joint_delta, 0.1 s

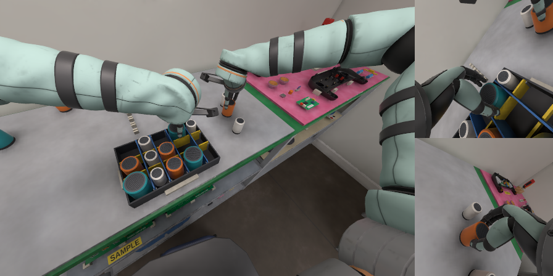R joints 130 65 -117 105 -131 89 -94, 597 -255 80, 0 0 -100, 70 -71 0, 37, tips 13 12 104, 18 62 105, 3 62 105. L joints 123 33 -90 104 101 -99 135, 517 -44 86, -1 2 -100, -100 -8 0, 61, tips 11 -2 105, 19 -76 106, 3 -76 106. Torso joints 136. Base. Head -17 38. Camera 219 -27 413, 56 -23 -80, -28 -96 8

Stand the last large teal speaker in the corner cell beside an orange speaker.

R542509503493526528454485t501520496i500488497m500493498 L507554516527514502458501t501501500i499499500m500499500 B500500500
